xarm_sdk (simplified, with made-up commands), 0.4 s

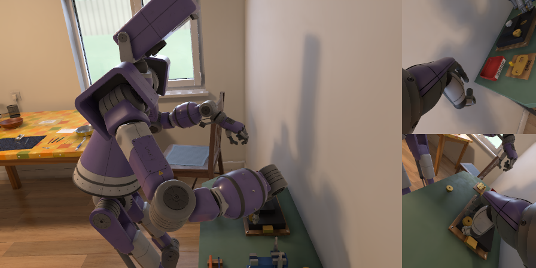R 402 -180 60, 0 -1 -100, -16 99 -1, 28, tips 15 26 124, 24 69 125, 6 69 124, -10 43 56. L 418 238 125, 34 4 -94, -77 59 -25, 9, tips 17 -30 106, 18 -64 107, 6 -44 74, -10 -40 66. Base. Camera 266 -961 686, -2 92 -38, 100 -1 -6
right.set_servo_cartesian([401.7, -180.1, 59.6, -179.6, -0.2, -171.0])
right.set_gripper_position(251)
right.move_thumb(14.6, 25.6, 124.2)
right.move_index(23.6, 69.4, 125.3)
right.move_middle(5.6, 68.7, 124.4)
right.move_ring(-9.9, 42.7, 55.9)
left.set_servo_cartesian([418.1, 238.3, 124.8, -165.1, 13.3, -123.8])
left.set_gripper_position(82)
left.move_thumb(17.5, -29.5, 106.2)
left.move_index(17.8, -64.0, 107.5)
left.move_middle(6.2, -43.6, 74.4)
left.move_ring(-10.0, -40.5, 65.9)
base.move(0.0, 0.0, 0.0)

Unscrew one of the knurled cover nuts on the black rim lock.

right.set_servo_cartesian([401.3, -177.9, 60.5, -179.8, 0.0, -223.2])
right.set_gripper_position(262)
right.move_thumb(14.6, 24.4, 124.2)
right.move_index(23.6, 69.5, 125.3)
right.move_middle(6.1, 69.7, 125.4)
right.move_ring(-9.9, 40.4, 64.9)
left.set_servo_cartesian([418.1, 238.5, 124.7, -165.1, 13.3, -123.8])
left.set_gripper_position(84)
left.move_thumb(17.5, -29.4, 106.3)
left.move_index(17.7, -64.1, 107.5)
left.move_middle(6.2, -43.7, 74.2)
left.move_ring(-10.0, -40.3, 66.0)
